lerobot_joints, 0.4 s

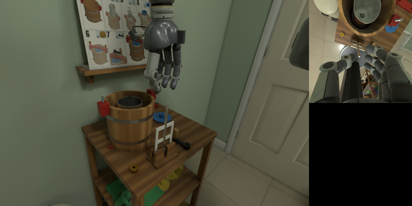R joints -66 34 -35 124 17 37 65, 426 221 293, 3 -10 -99, 47 -88 10, 26, tips 0 -26 175, 30 23 178, 0 23 178, -30 24 178. Torso joints 896. Base. Camera 56 491 438, 75 -51 -42, -54 -84 5
{"j1.pos": -65.6, "j2.pos": 34.5, "j3.pos": -35.2, "j4.pos": 123.8, "j5.pos": 16.6, "j6.pos": 36.8, "j7.pos": 64.9, "grip.pos": 17, "thumb_x.pos": 0.0, "thumb_y.pos": -26.1, "thumb_z.pos": 175.4, "index_x.pos": 30.3, "index_y.pos": 23.0, "index_z.pos": 178.2, "middle_x.pos": 0.0, "middle_y.pos": 23.2, "middle_z.pos": 178.1, "ring_x.pos": -30.3, "ring_y.pos": 23.5, "ring_z.pos": 178.3, "t1.pos": 895.9, "forward.pos": 0.0, "left.pos": 0.0, "turn_left.pos": 0.0}

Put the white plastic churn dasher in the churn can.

{"j1.pos": -71.1, "j2.pos": 35.9, "j3.pos": -39.9, "j4.pos": 126.2, "j5.pos": 21.2, "j6.pos": 37.1, "j7.pos": 79.0, "grip.pos": 18, "thumb_x.pos": 0.0, "thumb_y.pos": -27.1, "thumb_z.pos": 175.8, "index_x.pos": 30.3, "index_y.pos": 23.6, "index_z.pos": 178.3, "middle_x.pos": 0.0, "middle_y.pos": 23.8, "middle_z.pos": 178.3, "ring_x.pos": -30.3, "ring_y.pos": 24.1, "ring_z.pos": 178.6, "t1.pos": 895.9, "forward.pos": 0.2, "left.pos": 0.0, "turn_left.pos": 0.0}
